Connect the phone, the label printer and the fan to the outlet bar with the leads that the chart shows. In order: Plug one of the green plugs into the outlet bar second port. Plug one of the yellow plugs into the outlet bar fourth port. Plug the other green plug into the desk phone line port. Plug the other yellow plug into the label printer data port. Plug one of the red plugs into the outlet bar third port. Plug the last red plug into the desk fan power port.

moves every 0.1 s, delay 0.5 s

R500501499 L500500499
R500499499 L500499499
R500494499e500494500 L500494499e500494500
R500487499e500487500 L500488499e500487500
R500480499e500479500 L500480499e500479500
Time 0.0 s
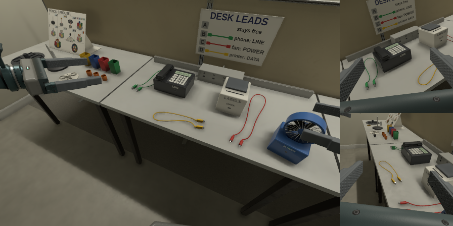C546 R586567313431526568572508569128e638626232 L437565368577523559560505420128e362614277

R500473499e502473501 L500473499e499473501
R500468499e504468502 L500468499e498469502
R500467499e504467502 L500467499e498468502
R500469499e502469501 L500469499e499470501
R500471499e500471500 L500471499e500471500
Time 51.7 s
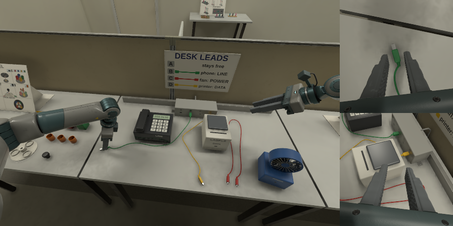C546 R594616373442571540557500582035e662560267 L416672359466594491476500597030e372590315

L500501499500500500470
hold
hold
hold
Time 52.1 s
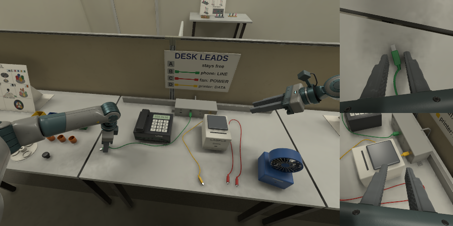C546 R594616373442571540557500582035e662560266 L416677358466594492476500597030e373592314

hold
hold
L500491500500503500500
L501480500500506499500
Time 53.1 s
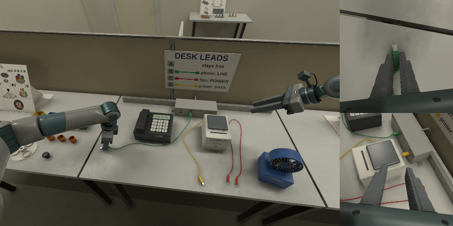C546 R594616373442571540557500582035e662560266 L416674358466594493479500598012e372591314

L532493503499538497500
L533494503499538497500e505493508
L533494503500538498500
R498500498 L533493503501538499500
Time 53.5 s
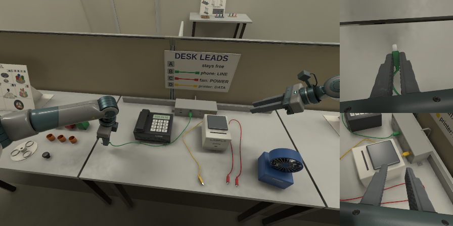C546 R594616373442571540557500582035e662560267 L421664359469595502507500600012e370586315

R489502497500497501500 L532493501502538500500
R477503495500493501500 L533493500503538500500
R459506493501487502500e492505519 L532492498505538501500
R444508491501483503500e488507527 L532492496507538501500
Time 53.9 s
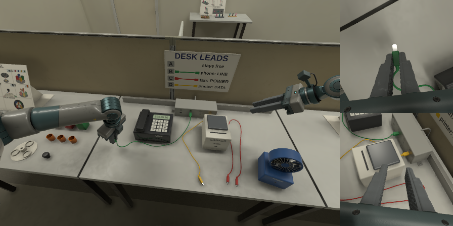C546 R594616373442571540557500582035e662560267 L431661361476596512548501588012e371584317

R434509489502480503500 L531491495509537501500
R429509488502478504500 L531491494510537501500e499494501
R427510487501477504500 L532491493510537500500
R427510487501476504500 L532491492511537500500
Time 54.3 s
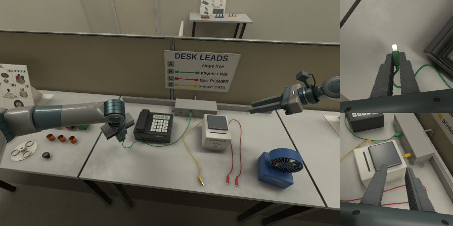C546 R591616373441570539555500584035e661560268 L442659362484596523580500560012e373582320

R427510486500477504500 L533491492511537498500
R427510486501477504500 L533490492512536497500
R427509486500477505500e461519546 L533490491513536495500e485495487
R427510486500477505500e456519547 L533489490514535493500e482494484
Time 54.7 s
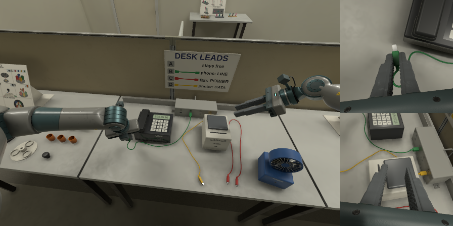C546 R569619370430568525533500594035e655564280 L453655360496593537599497517012e373581320

R428510485500476504500e451518547 L534489490514535491500e480494482
R429510485500477504500e447519545 L534489490514535489500e480495480
R431511485500478504500e445519542 L533489488514535488500e482495480
R435513485499480504500 L533489488514534488500e482499480
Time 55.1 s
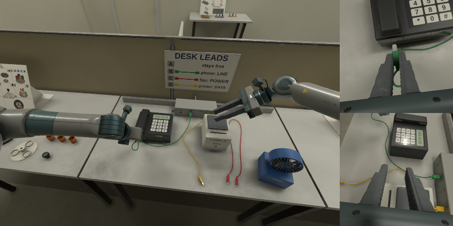C546 R549622366424565508511500599035e647569291 L463653358512588546598497481012e371580319

R443516485499484503500 L531489487514533488500e485503481
R453519484500488502500 L529489488513531488500e489506484
R464520485500492501500 L524490490511526489500e493506488
R473518487500494501500 L518492492508520491500e496505492
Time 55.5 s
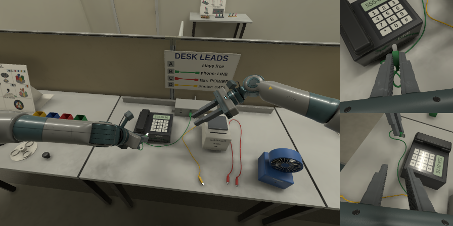C546 R525625362422561487484501599035e633575306 L474649356538579549583495444012e366579314

R483512492 L511495495505512494500
R491507495 L506498497503506497500
hold
hold
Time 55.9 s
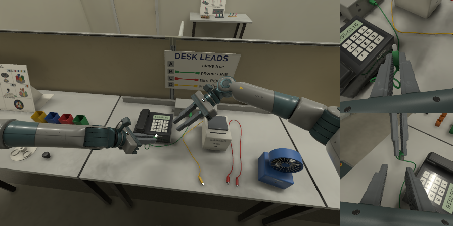C546 R506630357424558471465501594035e617581317 L484646352564566540556497417012e361579308

hold
hold
R495504497501500500494
R490509494501500500487
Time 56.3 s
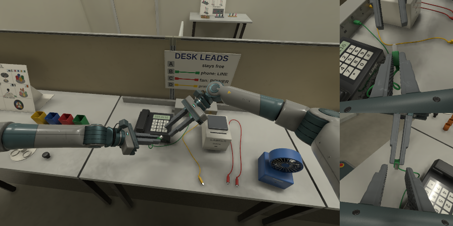C546 R499635354425557467460501592035e611585319 L489644350575558533540500408012e360580306

R485513491
R483514491
R484513492
R488511493
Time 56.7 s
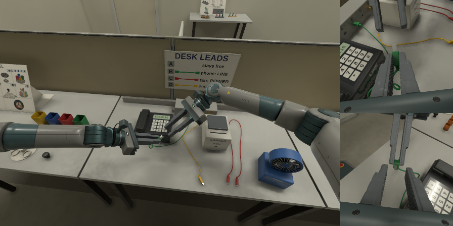C546 R499635354425557467460500592034e611585319 L489644350575557533540500408012e360581306

R492507495
hold
hold
R500501499500500500478
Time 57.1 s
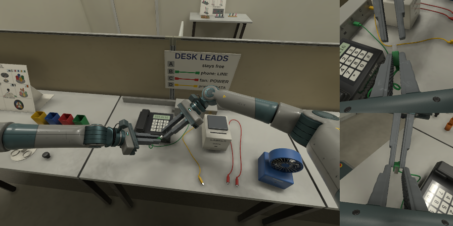C546 R494639352425557467460500592022e609587319 L489644350575557533540500408012e360581306

hold
hold
hold
hold
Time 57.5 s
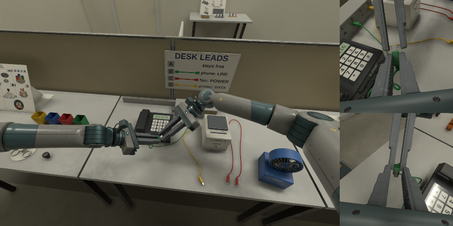C546 R492641351425558468460500592022e607589320 L489644350575557533540500408012e360581306

hold
L500500499500500500523
hold
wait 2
R500500499492507496500 L501501499501500499500
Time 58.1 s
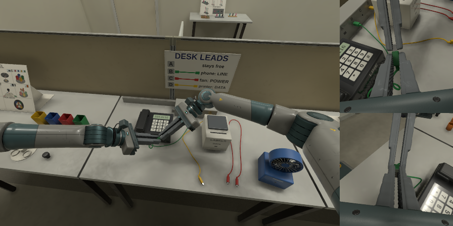C546 R491641351425557468460500592007e607589320 L489644350575557533540500408012e360581306

R500500499476519489500 L501501499502500496500
R500500499462530483500 L501501499503500494500
R500500499453537479500 L500501499503500492500e494517483
R501500499449539478500e499476509 L500500499504500492500
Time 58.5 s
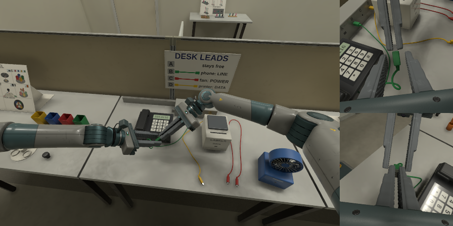C546 R492641351425558467460500592007e607589320 L489644350575557532540500408035e360580306

R501501499448540477500 L500500499504500491500
R501501499448541477500 L500500499504500491500e496521480
R500500500448541477500 L500500499504500491500
R501500499457534481500 L500500499503500493465
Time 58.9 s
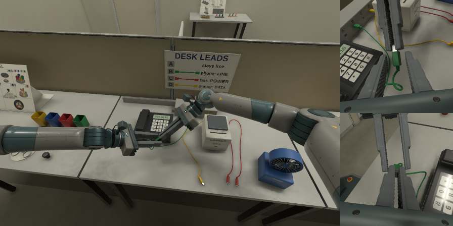C546 R491641351425558468488536593007e607585321 L489644350578552534540500408035e359584303

R501500499472522488500
hold
hold
R501500498498500499519
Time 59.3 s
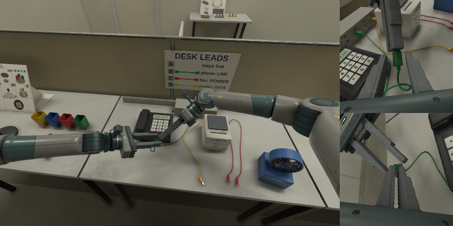C546 R491641351425558468532574559007e607578323 L489644350582544535539500408035e358588298

hold
hold
hold
R505498501
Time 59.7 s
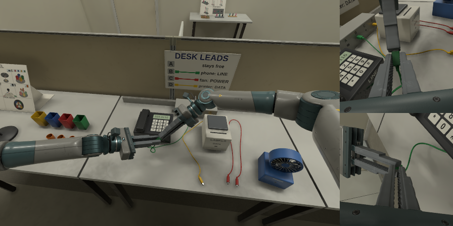C546 R491641351425558469553582524007e606573325 L489643350585539536539499408014e357592295

R511493504501499499500
R518487510504498497495
R521482518508496495500
R514484525512493493489 L502501501499499502500
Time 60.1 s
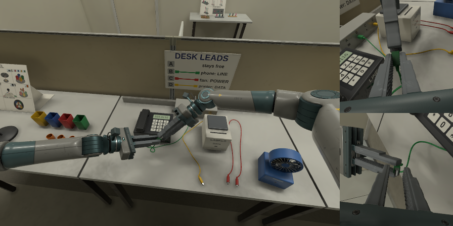C546 R492641351425558468553581523026e606572325 L489644350584539536540500408014e357592295

R501491529515491491500 L505503504497498506500e506501509
R488498531517490491495 L510505508494497512500e514499522
R481502532519489491500 L514508512490496519500e525495539
R478503532520489493500 L517510515487494524500e535492552
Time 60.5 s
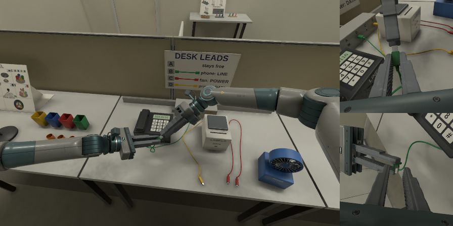C546 R495638353426560468554580526021e607571325 L489644350584540536539500408014e357592295

R478503532520489494500 L518510516485492527500
R478503531520489496500 L514509513485488525500
R477502530521488497500 L506508509488481520500
R477502530521488498491 L498507504491474515500e537513527
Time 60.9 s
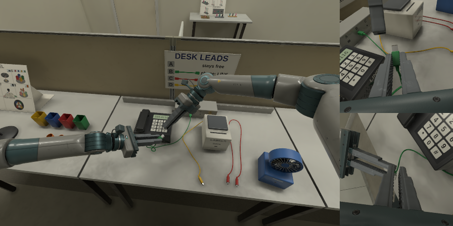C546 R495635363435571472558569543010e602563328 L491645352580547536542499409014e359592297

R476501529521488499500 L492506501494469510500e533520517
R476501529521488500500 L488504500497467507500e531523511
R477501529521487501500 L487504498498466506500e531527508
R477501529520487502500 L486504497499465505500e533526508
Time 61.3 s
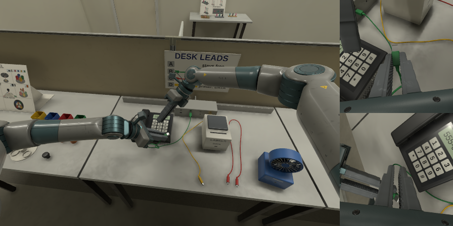C546 R488636373443580481554554564010e590558333 L496648357561572534551497414014e371590314

R477501528520486503500 L485504494499465504500
R477501527519486505500 L484505490498466503500
R477503526519486506500 L484506485496467502500
R477508522518487506500 L486513485496473500500
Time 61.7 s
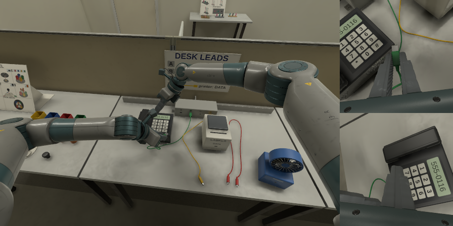C546 R480636383446584492545537582000e580557335 L494650358539581544576499435014e382595321

R476515518516488506500 L491524491497482500500
R479522512513490505500 L495533497499490500500
R481524507510492504500 L498534500e502514491
R487521503507494503500 L500528501e499509493
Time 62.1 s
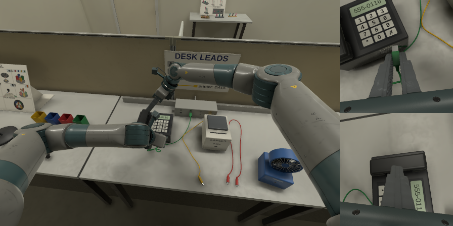C546 R473637392443582501529519594000e573560336 L489651356517583553595501468014e392604323

L500517501
hold
hold
R500501499
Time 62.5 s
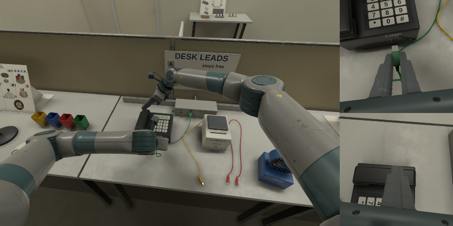C546 R466642398438578506516504599000e567568336 L486658353506585552599500488014e398611321

hold
hold
R500506499 L501507503500500500504
R500511498 L502513508
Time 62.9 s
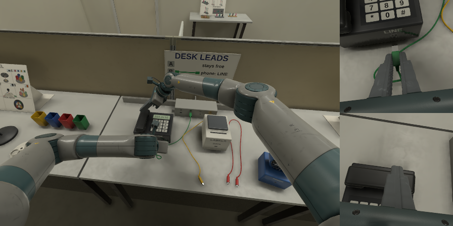C546 R463646399436577507512500599000e564573335 L486663354506585553599500488014e398613319

R500514498 L503515512
R500514498 L503513514
R500513499 L503508513
R500511499501500500500 L502504512
R500507499 L502502511
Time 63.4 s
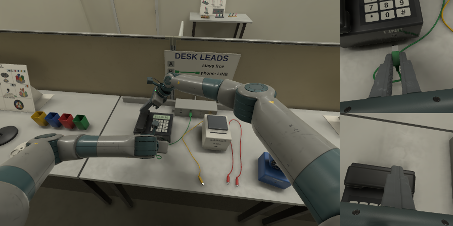C546 R463647399436577507512500599000e563574335 L486664355506585552599500488014e398613319

L501501511
L501502513
L501502513
L502501515
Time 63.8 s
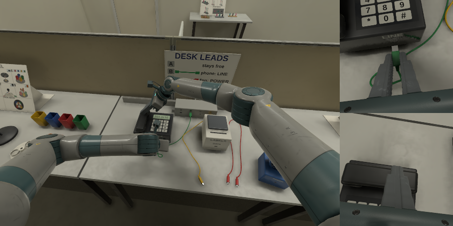C546 R463651399436576507512500599000e562577334 L487668360506585552599500488014e398614319

R500508499 L502502515
L502502513
hold
hold
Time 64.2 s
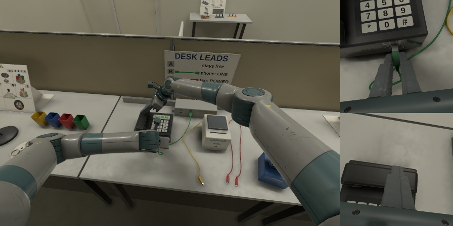C546 R463651399436576508512499599000e562577334 L487669363506585552599501488014e399614320

hold
L501501504501500499490
L501501500
L501500498
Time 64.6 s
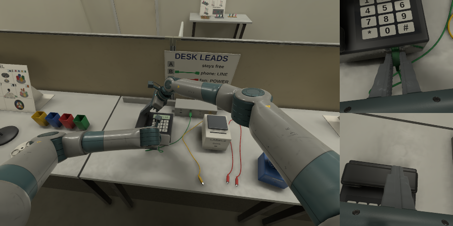C546 R463651399436576508512499599000e562577335 L487669366506585552599501488014e399613321

L500499497
L501499496
hold
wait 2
R500498499 L501500498500500500521
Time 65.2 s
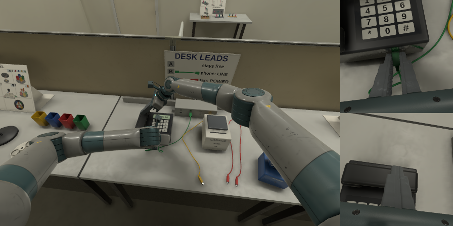C546 R463651399436576508512499599000e562577334 L487669366506585552599500489014e399613321

R502487499500501499510 L501499498500501500500
R510471497500502500507e519475505 L501491494500503500500e496493504
R522459495500503501510 L500481489500506500500e492487505
R540464491500504501500 L503468480499513500500
R554474488500506501505 L508461473499521501500
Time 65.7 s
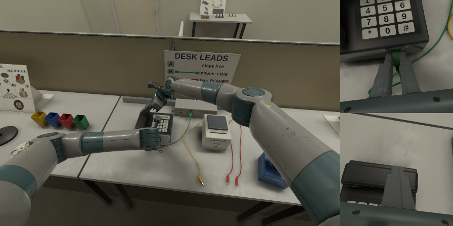C546 R463650399436576508511500599000e562577334 L487669365506585552599500489014e399613320

R564483486500506501500 L516464472498529501500
R568486485500507501505 L523473473497535502500
R569488485500507502500 L529483476497538502500
R569488485500507502504 L531489478497540502500e496472514
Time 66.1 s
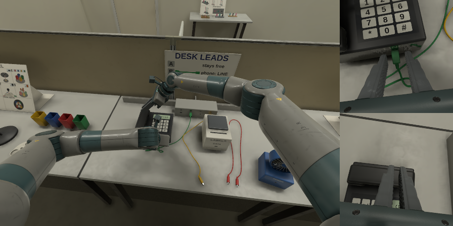C546 R468640398436576510515499599010e572568335 L488664362509585552598500483035e397610321

R569488485500506502500 L532493478497540502500
R569488485500506501503e561486471 L532493479497540502500
R569489485500507501500e559487468 L531494479497541502500
R569488486500507501503e557488465 L531493479498541502500
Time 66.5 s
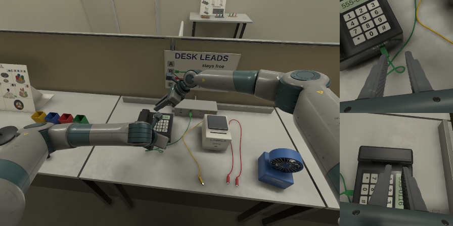C546 R487636394436575515521499598020e590562333 L493654355523586545589501454035e393604323

R569489485499507501500e553491463 L530494479498541503500
R569488486500507501500e551492461 L530493479499540503500
R569488485500507501500e550495457 L529493479499540503500
R569490485500507501504e546498457 L528494479499540503500
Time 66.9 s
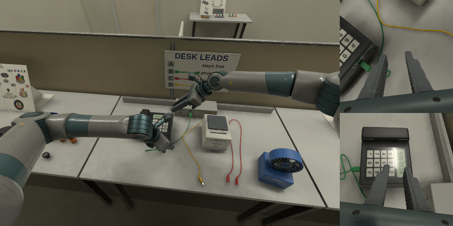C546 R509632390436574520529499596027e611558324 L503652348537588529561501420035e393596328

R568488486500507502500e544499454 L527493479499540503500
R568489486500507502500e541498453 L527494479500541503500
R568489485500507501500 L526494479500541503500
R569489485500507501500 L525494480501541502500
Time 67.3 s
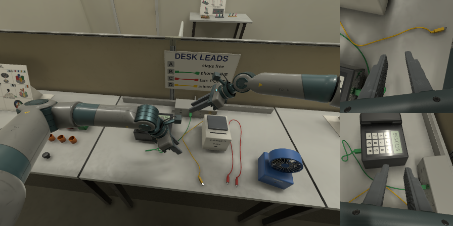C546 R531628385437573526537499593030e629554313 L512650341542590509519501402035e398588334

R569488486500507501500 L524495481501540502500
R568488486501506501500 L523499481502540502500
R566489486501506501500 L519511482502539503500
R563490486501506501500 L514522485502536502500
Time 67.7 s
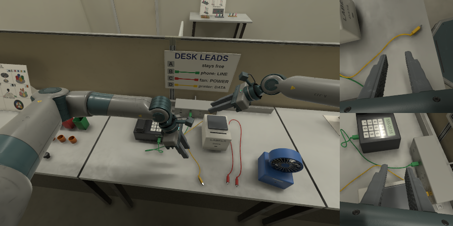C546 R553624381438572531544500590034e644552298 L521647335539592490474500403035e409581341

R553492489500506501500e516498465 L508530488502530502500
R539493491 L504530492501522501500
R523495495 L501522495501514501500
R511498497
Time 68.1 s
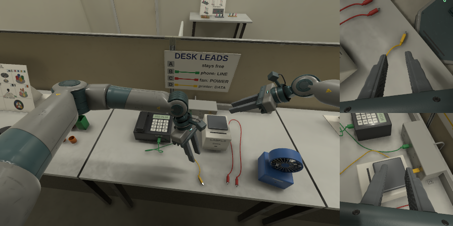C546 R576620377440571536551500586034e655553282 L529646329528593476435500424035e423578346

hold
hold
hold
hold
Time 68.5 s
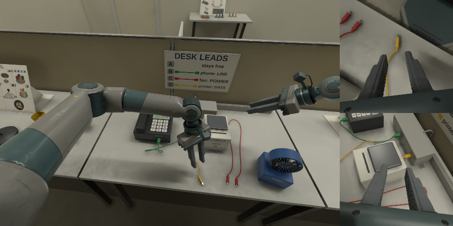C546 R592617373441570540556500583034e661553269 L532655325517594470414500449035e435581347

hold
hold
R498500499 L498500500
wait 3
L499501499
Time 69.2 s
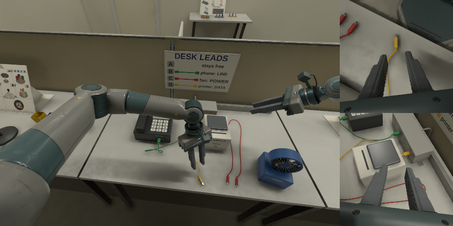C546 R594617373441570540556500583034e661553268 L532657325516594470412499452035e437582346

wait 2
L501507495500500500492
L504514490
L507523484
L509529480501499499500
L509532480
L507532483
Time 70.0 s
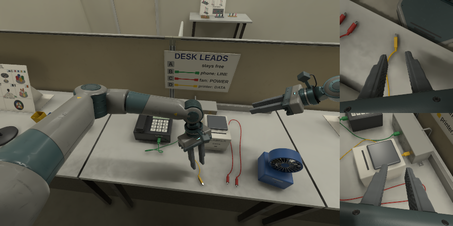C546 R594617373441570540556500583034e661553268 L532657325516594470412500452035e437582346

L506528488
L503525492
L502522495
L500519497
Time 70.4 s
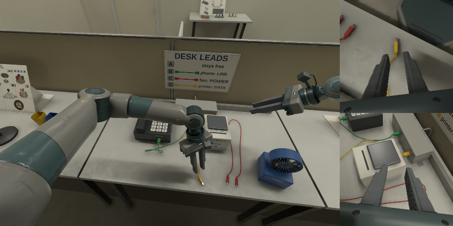C546 R594617373441570540556500583034e661553268 L534663321516594470412500452027e439586345

L500513498
hold
hold
hold
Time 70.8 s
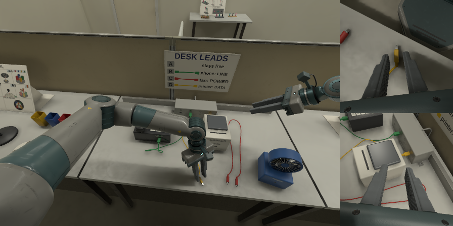C546 R594617373441570540556500583034e661553268 L536672317517594470413500452027e442592343

L499501500500500500473
hold
hold
hold
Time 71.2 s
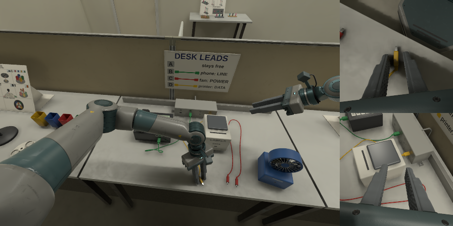C546 R594617373441570540556500583034e661553268 L536677316517594470413500451027e443595341

hold
hold
L500490499499498499500
L500479499498495498500
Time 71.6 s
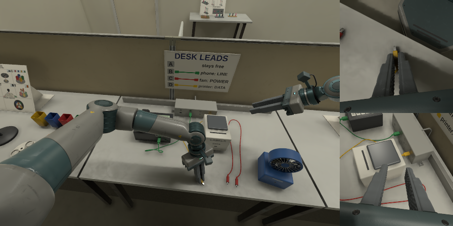C546 R594617373441570540556500583034e661553268 L536677316517594470413500451008e443595341

L501467502496490497500
L501463506494486495500
L502467511493482493500
R498501499 L502474515492479492500
R492502495501498500500 L502481518492478491500
R484504491501494501500 L501486519492478491500
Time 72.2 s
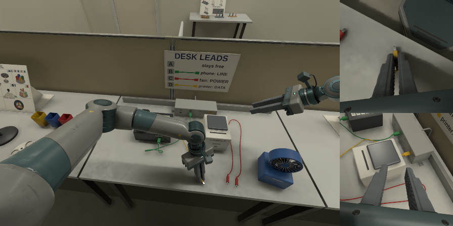C546 R594617373441570540556500583034e661553268 L537674316518594470414500450008e441594342

R474507484502488502500 L501488520493478491500
R465510479502484503500 L500488520493477490500
R458512475502480504500 L499488520494477490500
R454513472502478505500 L498487519495477489500e466508488
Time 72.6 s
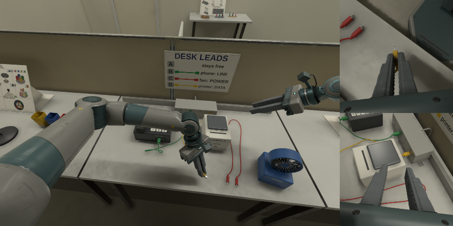C546 R594617373441570540556500583034e661553268 L537664319529590468424502435008e433592342

R453513471502477505500 L497486519496478489500
R453513470501477505500 L496485519496478489500
R453513469501477505500e488513523 L495485519497478488500
R453513469501477505500e487516523 L494484519498478488500
